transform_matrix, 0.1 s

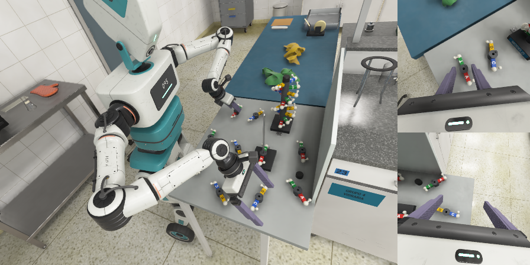R 552 -292 112, 52 -9 -85, -17 -99 0, 128. L 351 266 46, 29 44 -85, 84 -55 0, 48. Base. Camera 575 -639 780, -34 65 -68, 94 29 -20
right matrix: 0.835 -0.167 0.524 0.552 -0.143 -0.986 -0.087 -0.292 0.532 -0.002 -0.847 0.112; gripper: 0.128
left matrix: 0.464 0.836 0.293 0.351 0.708 -0.549 0.445 0.266 0.533 0.001 -0.846 0.046; gripper: 0.048
base: 0.000 0.000 0.000

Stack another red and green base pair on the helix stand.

right matrix: 0.835 -0.167 0.524 0.552 -0.143 -0.986 -0.088 -0.292 0.532 -0.002 -0.847 0.112
left matrix: 0.464 0.836 0.294 0.354 0.708 -0.549 0.444 0.272 0.533 0.002 -0.846 0.026
